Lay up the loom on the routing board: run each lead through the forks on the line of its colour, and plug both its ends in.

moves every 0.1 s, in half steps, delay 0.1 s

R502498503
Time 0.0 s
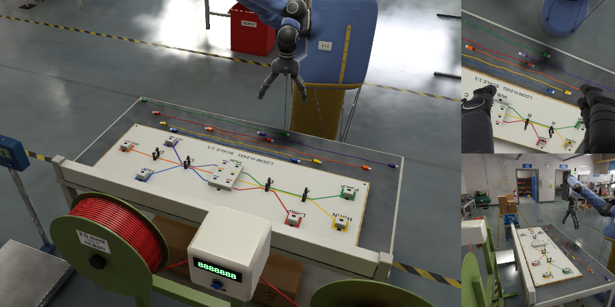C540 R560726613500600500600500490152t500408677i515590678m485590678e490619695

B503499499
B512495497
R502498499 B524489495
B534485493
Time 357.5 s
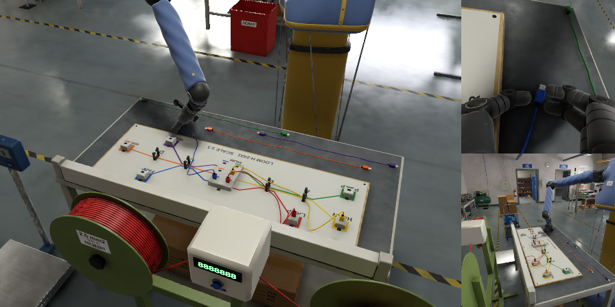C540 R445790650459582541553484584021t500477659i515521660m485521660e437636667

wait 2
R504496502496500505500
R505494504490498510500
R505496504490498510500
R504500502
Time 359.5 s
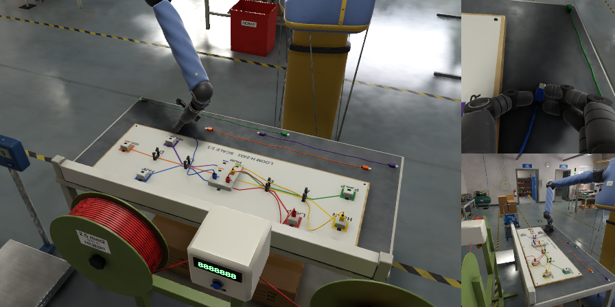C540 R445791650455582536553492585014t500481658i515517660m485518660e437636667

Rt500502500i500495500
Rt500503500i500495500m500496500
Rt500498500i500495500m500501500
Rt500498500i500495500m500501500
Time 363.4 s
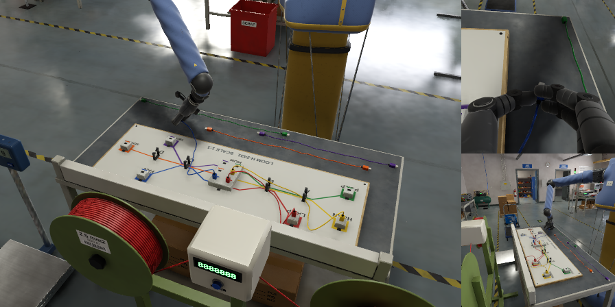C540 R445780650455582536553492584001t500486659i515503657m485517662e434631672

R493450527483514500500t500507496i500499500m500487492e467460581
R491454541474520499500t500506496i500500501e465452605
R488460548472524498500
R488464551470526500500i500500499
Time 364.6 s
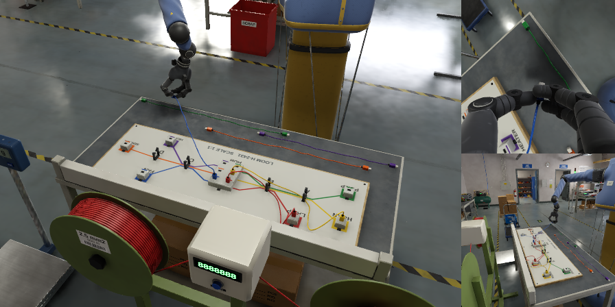C540 R438764676467594506584527546000t500486659i515500656m485517662e425616747

R494536519t500514492i500497498m500480488
R496530518502500499500t500515491i500496497m500480487
R498520514t500516491i500495497m500479487
R501512512501502502500m500478487
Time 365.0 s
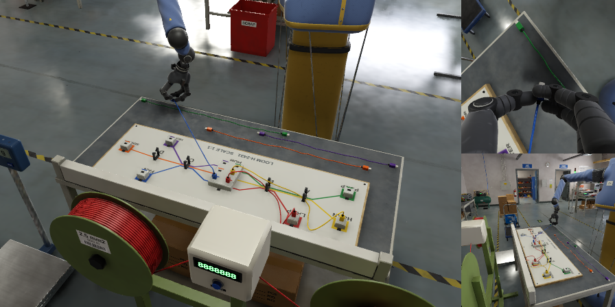C540 R436772680467594507585527545000t500486659i515500655m485517662e425616746

R501506509
R501500504500500500500t500513492i500497498m500480487
Rt500512493i500497499m500480488
Rt500514492i500496498m500479487
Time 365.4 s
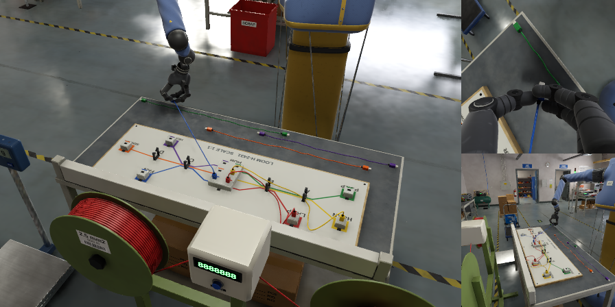C540 R436774681466594508585527545000t500487660i515500656m485517662e425616745

Rt500515491i500495497m500478486
R503492498
R506482491t500516490i500494496m500477485
R505466479497496500500t500514492i500496498m500479487
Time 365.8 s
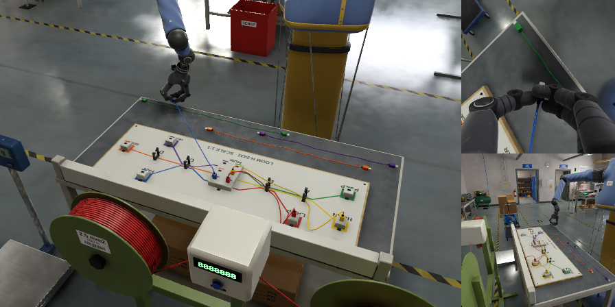C540 R436773681467594508585527545000t500487660i515499656m485517662e425616745

R499450468496492501500t500510495i500499500m500481489
R489430458496488501500t500507497i500501501m500484491
R477414448496484501500t500508496i500500499m500483490
R467404440497480502500t500511494i500498499m500482489
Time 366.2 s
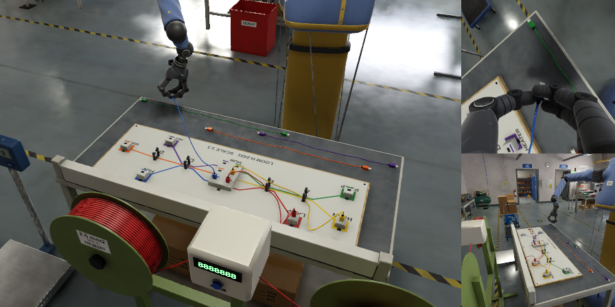C540 R434761673466594502582528550000t500486660i515500657m485516662e426614750

R457400437495476504500t500513492i500497497m500480488
R453398435495474504500t500514491i500496497m500479487
R453396435495472504500t500516490i500495496m500478486
R456398433495474504500i500494496m500477485
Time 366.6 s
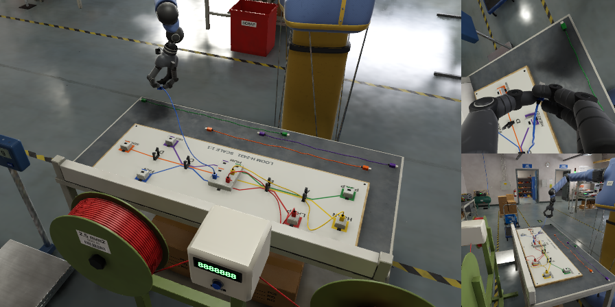C540 R424739659465593493571531563000t500487660i515499656m485516662e428612759

R458402429497476502500
R466412419497478502500
R470420408497480502500
R478430402500482503500i500495497m500477486
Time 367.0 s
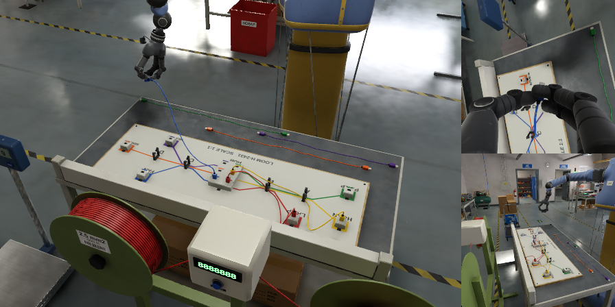C540 R415720642466593484558534574000t500487660i515499656m485517662e428611760

R484440400501484502500t500512493i500498499m500480488
R490454411500488500500t500509495i500500499m500482490
R492468427500492500500t500507496i500501500m500484490
R496482446t500508496
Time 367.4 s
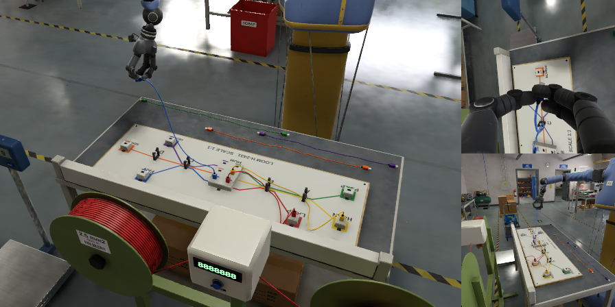C540 R411708621468593481550533580000t500486660i515499657m485516662e425611745

R499492464
R501498477
R501498487
R501498494
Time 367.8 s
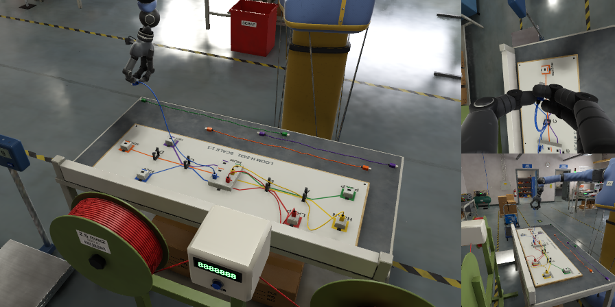C540 R410708613468593481549533581000t500486661i515500657m485516662e424611736

R504496499498498501500
R504496502
hold
hold
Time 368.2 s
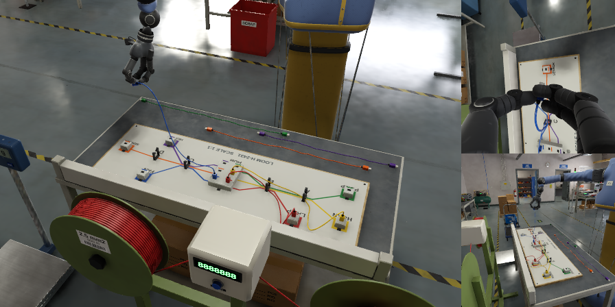C540 R410708613468593480548534581000t500486661i515500657m485516662e424611736

hold
R506500505
R510504510
R516508518
R520514525
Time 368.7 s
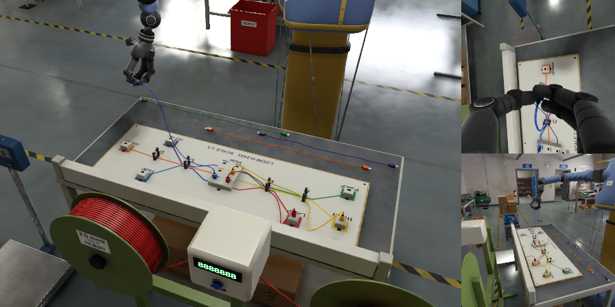C540 R411709614468593480548534581000t500486661i515500657m485516662e424611736

R524518530
R526520533500502500500
R525520531
R522518526
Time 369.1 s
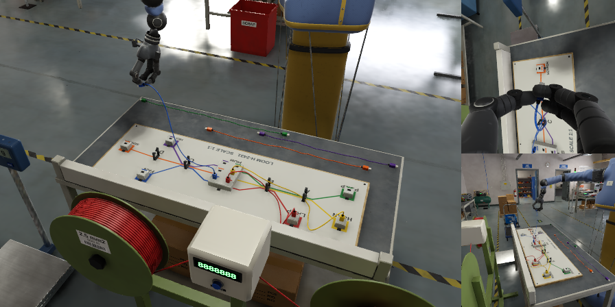C540 R416714620468593480548534581000t500486661i515500657m485516662e424611741

R517512520
R512506513
hold
hold
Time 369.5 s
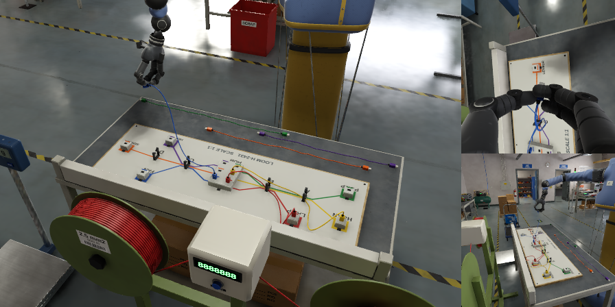C540 R418717624468593480549534580000t500486661i515500657m485516662e425611743

hold
R504496502
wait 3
R506502501
R509510499
R509518496501498502500
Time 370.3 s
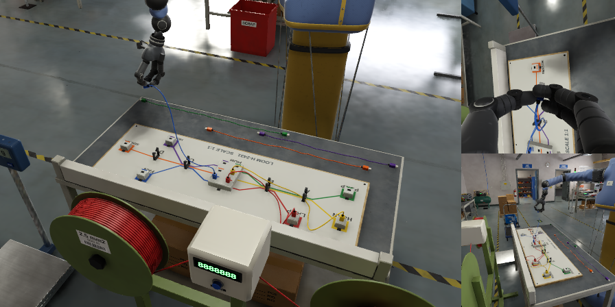C540 R419718624468593480549534580000t500486661i515500657m485516662e425611743

R507520493
R501512487
R494502482
R494498477
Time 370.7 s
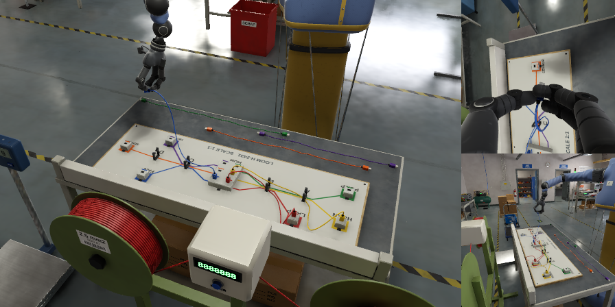C540 R419722621467593481548534581000t500486661i515500657m485516662e424612740

R494498477
R491496477
R490496475
R491498474
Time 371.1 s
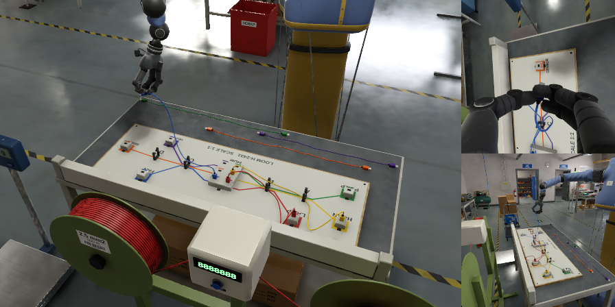C540 R416722616468593481548534581000t500486661i515500657m485516662e424613735

R491498474
R491496474
R491496474
R493498480
